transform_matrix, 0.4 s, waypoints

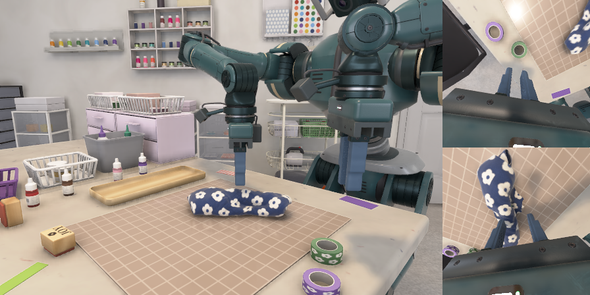R 432 -68 75, 0 0 -100, -71 -71 0, 44. L 458 182 131, 1 -1 -100, -71 -70 0, 18. Base. Camera 889 360 271, -67 -71 -21, -73 68 -1
right matrix: 0.708 -0.706 -0.003 0.432 -0.706 -0.708 0.004 -0.068 -0.005 -0.001 -1.000 0.075; gripper: 0.044
left matrix: 0.702 -0.712 0.006 0.458 -0.712 -0.702 -0.007 0.182 0.009 0.000 -1.000 0.131; gripper: 0.018
base: 0.000 0.000 0.000

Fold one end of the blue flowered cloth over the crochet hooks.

right matrix: 0.708 -0.706 -0.005 0.433 -0.706 -0.708 -0.004 -0.087 -0.001 0.007 -1.000 0.048; gripper: 0.028
